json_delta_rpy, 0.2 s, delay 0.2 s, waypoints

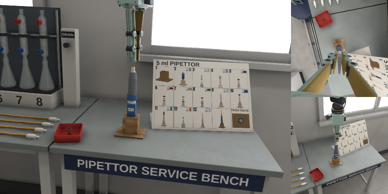R 684 470 307, 0 0 -100, 31 95 0, 15. Base. Camera 834 -448 430, -10 95 -29, 99 12 5

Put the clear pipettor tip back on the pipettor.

{"arm": {"position": {"x": 0.2, "y": -0.3, "z": -22.8}, "rotation": {"roll": 0.0, "pitch": -0.4, "yaw": -0.1}, "grip": 0.05}, "base": {"forward": 0.5, "left": 0.0, "turn_left": 0.0}}
